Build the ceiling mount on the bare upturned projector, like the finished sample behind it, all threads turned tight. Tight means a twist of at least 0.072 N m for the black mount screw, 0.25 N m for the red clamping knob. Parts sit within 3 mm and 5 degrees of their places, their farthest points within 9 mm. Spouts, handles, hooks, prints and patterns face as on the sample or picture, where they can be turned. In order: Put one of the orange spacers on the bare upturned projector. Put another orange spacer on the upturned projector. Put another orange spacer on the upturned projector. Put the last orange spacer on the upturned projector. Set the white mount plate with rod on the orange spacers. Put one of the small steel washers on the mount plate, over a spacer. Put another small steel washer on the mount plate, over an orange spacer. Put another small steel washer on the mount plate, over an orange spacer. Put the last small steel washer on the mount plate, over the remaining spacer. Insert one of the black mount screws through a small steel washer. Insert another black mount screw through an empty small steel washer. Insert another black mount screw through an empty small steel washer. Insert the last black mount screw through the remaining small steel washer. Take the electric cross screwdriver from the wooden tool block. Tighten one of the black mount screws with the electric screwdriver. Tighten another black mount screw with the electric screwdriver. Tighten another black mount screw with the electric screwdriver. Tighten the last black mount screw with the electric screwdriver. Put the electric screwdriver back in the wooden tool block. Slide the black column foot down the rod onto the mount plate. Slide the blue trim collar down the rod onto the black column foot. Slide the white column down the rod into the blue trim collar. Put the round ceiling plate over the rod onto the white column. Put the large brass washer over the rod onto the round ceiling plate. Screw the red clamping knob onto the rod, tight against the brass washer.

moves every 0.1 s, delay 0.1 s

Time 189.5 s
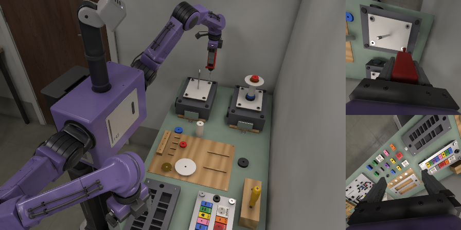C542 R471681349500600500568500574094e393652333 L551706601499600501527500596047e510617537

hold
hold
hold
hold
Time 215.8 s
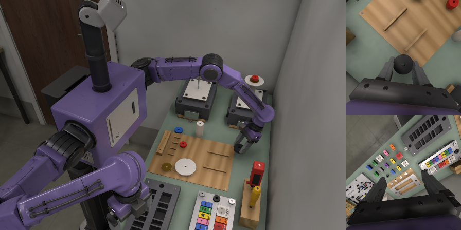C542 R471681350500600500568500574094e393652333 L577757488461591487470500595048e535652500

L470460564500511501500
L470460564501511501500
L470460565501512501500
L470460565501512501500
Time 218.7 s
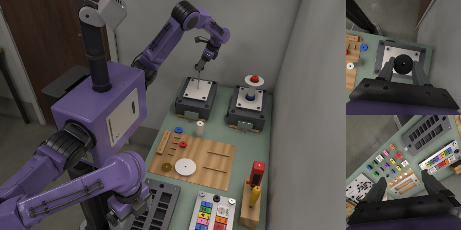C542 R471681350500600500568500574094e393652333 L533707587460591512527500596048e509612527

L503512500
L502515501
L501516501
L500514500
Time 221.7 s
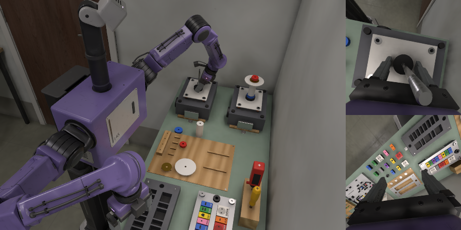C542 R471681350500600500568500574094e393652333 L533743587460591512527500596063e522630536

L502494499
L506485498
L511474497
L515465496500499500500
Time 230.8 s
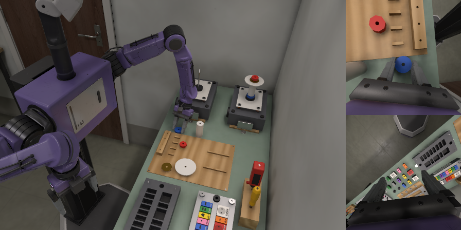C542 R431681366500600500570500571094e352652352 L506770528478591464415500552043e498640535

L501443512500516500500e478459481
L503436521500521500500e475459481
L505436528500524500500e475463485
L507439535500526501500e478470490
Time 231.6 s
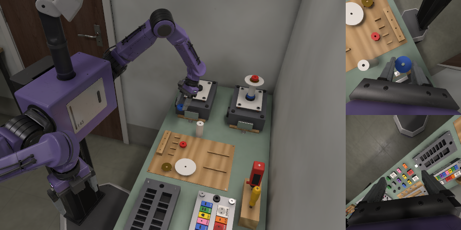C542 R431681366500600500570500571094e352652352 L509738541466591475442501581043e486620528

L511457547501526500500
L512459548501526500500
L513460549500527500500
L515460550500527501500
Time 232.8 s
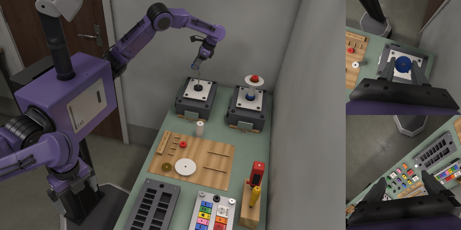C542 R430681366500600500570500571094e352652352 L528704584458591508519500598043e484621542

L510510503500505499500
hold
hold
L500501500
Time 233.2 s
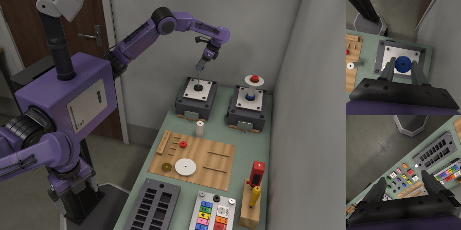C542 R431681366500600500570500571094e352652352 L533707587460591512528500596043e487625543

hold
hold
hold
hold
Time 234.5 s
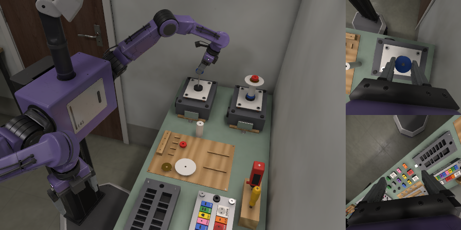C542 R431681366500600500570500571094e352652352 L533714587460591512528500596043e489628544

hold
hold
hold
L499511500
L499523500
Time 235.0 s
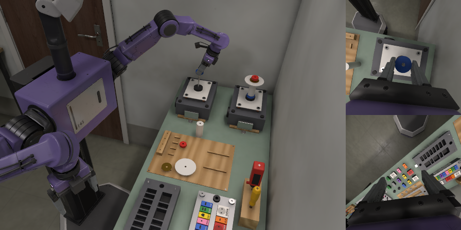C542 R431681366500600500570500571094e352652352 L533715587460591512528500596043e490628544

L500536500
L500543500
L500546500
L500545500
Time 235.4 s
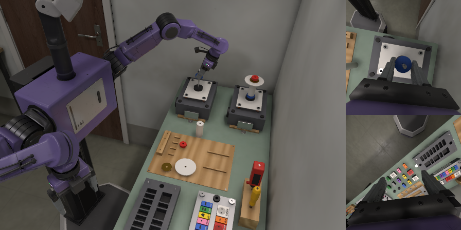C542 R431681366500600500570500571094e352652352 L533724587459591512528500596043e492632545

L500536500
L500527500
L500518500
L500514500
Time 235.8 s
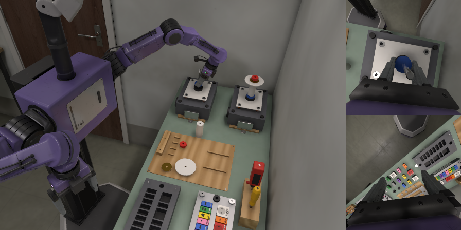C542 R431681366500600500570500571094e352652352 L533736587460591512528500596043e495639546

hold
hold
hold
L500501500
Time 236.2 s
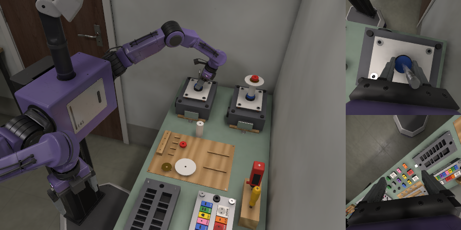C542 R431681366500600500570500571094e352652352 L533739587460591512528500596043e496641546

hold
hold
L500501500500500500511
hold
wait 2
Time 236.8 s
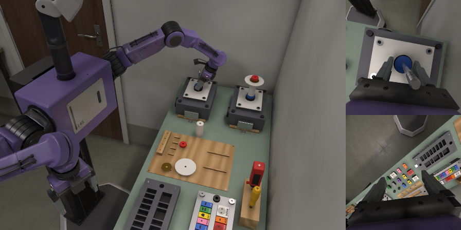C542 R431681366500600500570500571094e352652352 L533739587460591512528500596054e496641546

L502495499
L506486498
L510476497
L514468496
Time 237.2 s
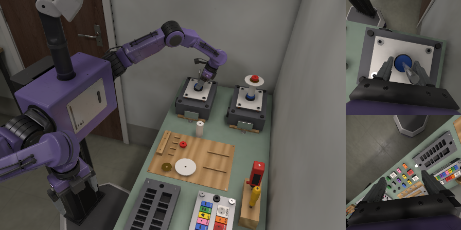C542 R431681366500600500570500571094e352652352 L534738587460591512528500596054e496641546

L519468489500500499500
L526473476499500496500e500493487
L526486460498500493500
L520500445497500490500
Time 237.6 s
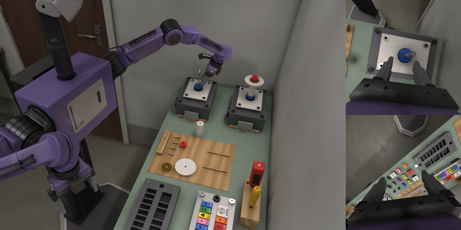C542 R431681366500600500570500571094e352652352 L540728583462592511528500596054e495638545

L509511436496500489500
L499516431496500487500
L492518430496500487500
L488518429496500486500
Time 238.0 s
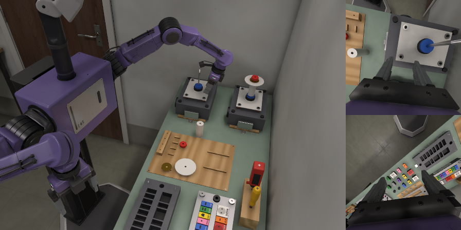C542 R431681366500600500570500571094e352652352 L543731564473596508528500596054e494632536

L485519430496500486500
L484519430496500486500
L483519431496500487500
L482518433496499488500
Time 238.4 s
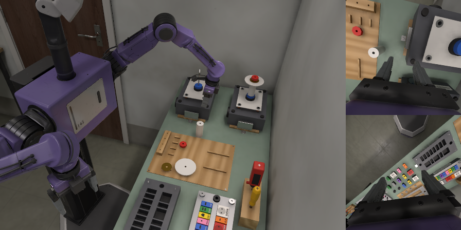C542 R431681366500600500570500571094e352652352 L539737542487599504528499596054e489624527

L483516439496499489500
L485514449497500492500
L489510464498500494500
L494506479
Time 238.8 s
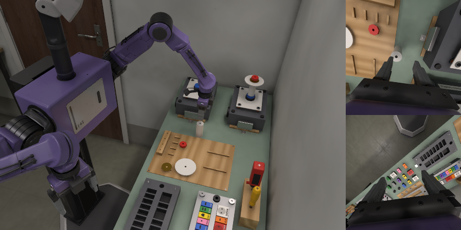C542 R431681366500600500570500571094e352652352 L534742524498600501527500596054e485620519

hold
hold
hold
hold
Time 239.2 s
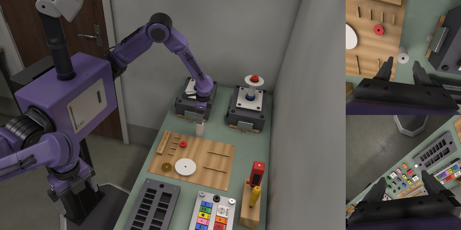C542 R431681366500600500570500571094e352652352 L533743520500600500527500596054e484620516

hold
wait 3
L499511500
L499523500
L499534500
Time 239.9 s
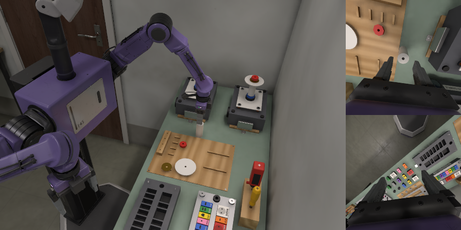C542 R431681366500600500570500571094e352652352 L533744520500600500527500596054e484620517

L500537500
L501532500
L500525500
hold
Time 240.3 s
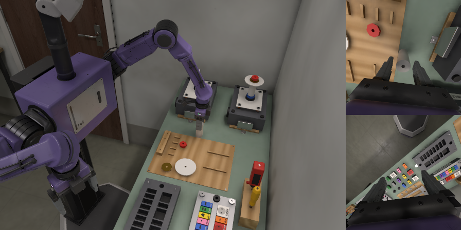C542 R431681366500600500570500571094e352652352 L533755520500600500527500596054e490627517

hold
hold
L500501500
hold
L500501500500500500460
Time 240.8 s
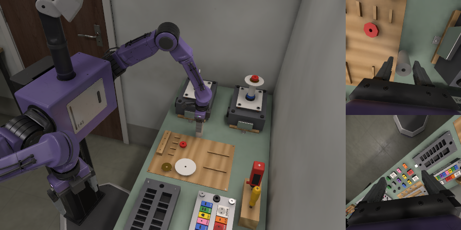C542 R431681366500600500570500571094e352652352 L533758520500600500527500596054e492629517

L500500500500500500460
L500500500500500500460
L500500500500500500490
L500500500500500500490
L500500500500500500490
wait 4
L499489500
L500476501e488483497
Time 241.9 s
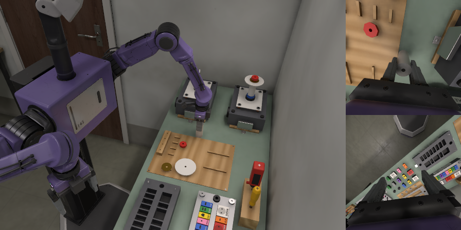C542 R431681366500600500570500571094e352652352 L533758520500600500527500596035e492630517

L500458506e479471499
L500443512
L499436521
L500433530
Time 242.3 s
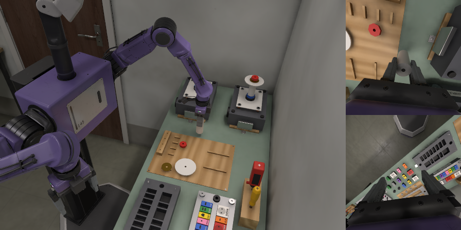C542 R431681366500600500570500571094e352652352 L533748521500600500527500596035e487623517

L500436539
L500439545
L500443550
L500445554
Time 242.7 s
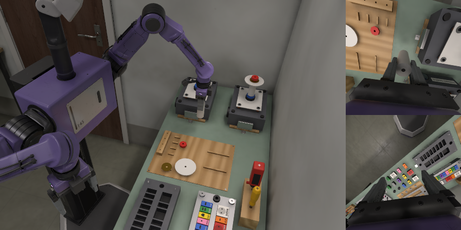C542 R431681366500600500570500571094e352652352 L533729531500600500527500596035e477612522

L500448557
L500450559
L500452561e485492518
L500454562e492496507
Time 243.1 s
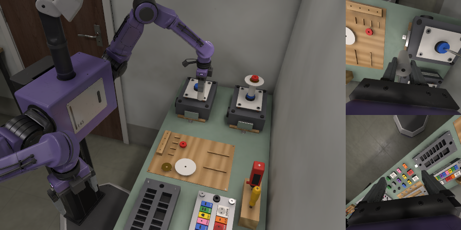C542 R431681366500600500570500571094e352652352 L534712548500600500527500596035e469606531

L500455563e500500498
L500457563e504502500
L500461564e509506506
L500469564e512508513
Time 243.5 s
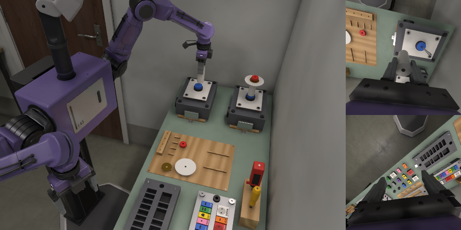C542 R431681366500600500570500571094e352652352 L534699567500600500527500596035e467606533

L500485554
L500500540
L500507523
hold
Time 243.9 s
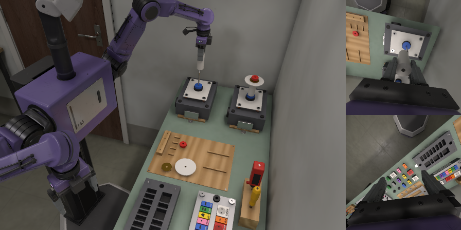C542 R431681366500600500570500571094e352652352 L534692584500600500527500596035e471608537

L500502503
hold
hold
hold
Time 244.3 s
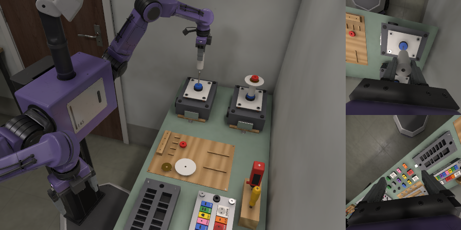C542 R431681366500600500570500571094e352652352 L534694587500600500527500596035e472609539

hold
hold
hold
hold
hold
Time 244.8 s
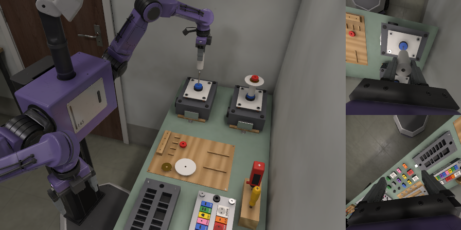C542 R431681366500600500570500571094e352652352 L534694587500600500527500596035e472609539

L499502500
L499506500
L499512499
L500515499
L500515499
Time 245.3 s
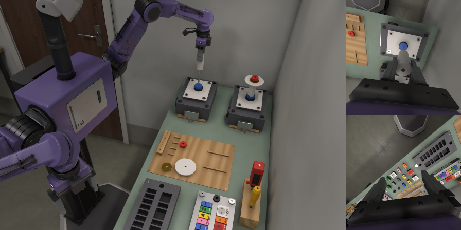C542 R431681366500600500570500571094e352652352 L534696587500600500527500596035e472609539

L500513500
L500511500
L499508500
L499505500
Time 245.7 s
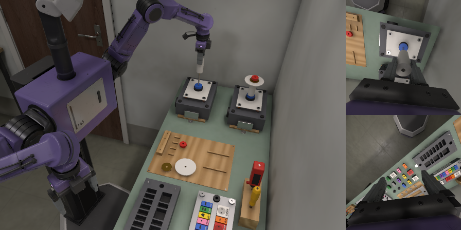C542 R431681366500600500570500571094e352652352 L534700587500600500527500596035e474610540

hold
hold
hold
hold
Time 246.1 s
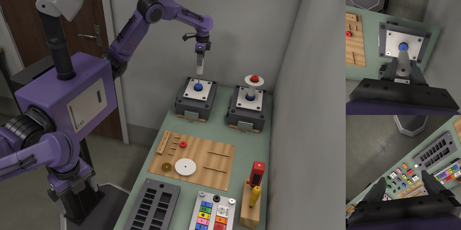C542 R431681366500600500570500571094e352652352 L534702587500600500527500596035e474611540

L500509500
L500520500
L500532499
L500538500
L499540500
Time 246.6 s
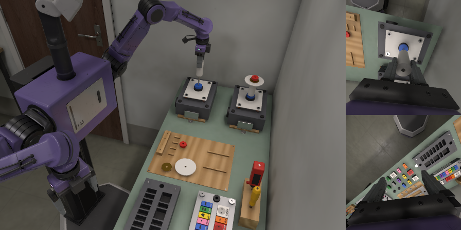C542 R431681366500600500570500571094e352652352 L534706587500600500527500596035e476612541

L499538500
L499530500
L500521500
L500515499
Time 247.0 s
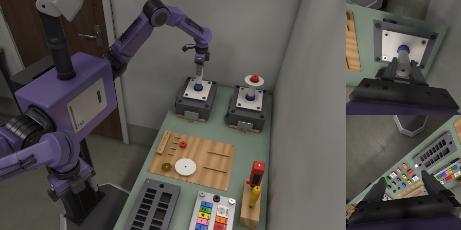C542 R431681366500600500570500571094e352652352 L534718587500600500527500596035e480616543

L500510499
L499506499
L499503500
hold
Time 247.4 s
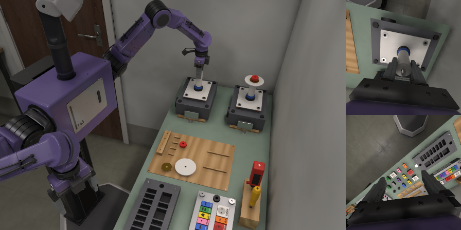C542 R431681366500600500570500571094e352652352 L534723587500600500527500596035e481618544

hold
hold
L500500500500500500513
hold
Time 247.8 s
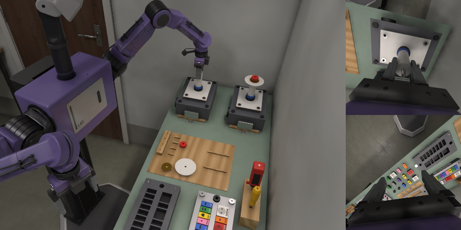C542 R431681366500600500570500571094e352652352 L534723587500600500527500596037e481618544

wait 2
L500495500e500499495
L499485500
L499472500
L500460499
